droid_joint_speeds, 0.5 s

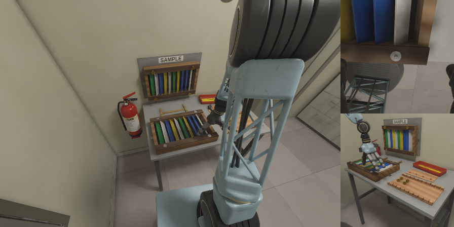R joints -3 17 -26 131 13 35 51, 497 -164 117, 0 0 -100, 10 -99 0, 152, tips 0 -92 176, 30 124 157, 0 91 178, -30 125 157. Torso joints 487. Base. Camera 21 191 795, 71 -10 -70, -15 -99 0

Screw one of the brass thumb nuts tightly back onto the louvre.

[0.17, 0.11, 0.01, -0.18, 0.04, 0.09, -0.20, 0.16, 0.000, 0.034, 0.002, 0.000, 0.000, 0.000, 0.000, -0.039, 0.001, 0.000, 0.000, 0.000, 0.000, 0.000, 0.000, 0.000]
